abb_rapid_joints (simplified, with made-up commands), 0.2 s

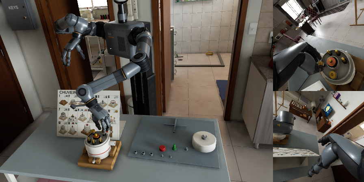R joints 93 48 -59 104 -111 94 -108, 505 24 1291, 0 0 -100, 100 0 0, 96, tips 17 -13 122, 29 106 123, 6 107 125, -18 107 121. L joints 60 52 -73 76 54 -99 135, 636 363 1013, 0 0 -100, 10 -99 0, 20, tips 17 -29 123, 25 -65 125, 6 -65 124, -13 -40 67. Torso joints 805. Camera 1138 1142 1717, -63 -61 -48, -66 74 -8
T_ROB_R: MoveAbsJ [92.5,47.6,-59.0,103.5,-111.3,94.2,-107.7], v10, fine, tool0;
T_ROB_R: g_MoveTo 96.0;
T_ROB_R: Set_thumb [16.9,-12.6,122.0];
T_ROB_R: Set_index [29.1,106.0,123.5];
T_ROB_R: Set_middle [5.6,106.9,124.6];
T_ROB_R: Set_ring [-18.0,106.8,121.1];
T_ROB_L: MoveAbsJ [60.2,51.5,-73.0,76.3,53.7,-99.0,134.6], v10, fine, tool0;
T_ROB_L: g_MoveTo 19.7;
T_ROB_L: Set_thumb [17.3,-28.6,123.4];
T_ROB_L: Set_index [25.1,-64.7,124.6];
T_ROB_L: Set_middle [5.6,-64.9,124.4];
T_ROB_L: Set_ring [-13.1,-40.2,67.1];
Set_torso [805.1];

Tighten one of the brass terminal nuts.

T_ROB_L: MoveAbsJ [59.6,50.8,-73.4,75.3,53.1,-97.9,134.5], v50, fine, tool0;
T_ROB_L: g_MoveTo 11.1;
T_ROB_L: Set_thumb [16.8,-32.7,123.4];
T_ROB_L: Set_index [25.1,-59.5,124.7];
T_ROB_L: Set_middle [5.6,-60.0,124.4];
T_ROB_L: Set_ring [-13.1,-40.2,67.4];
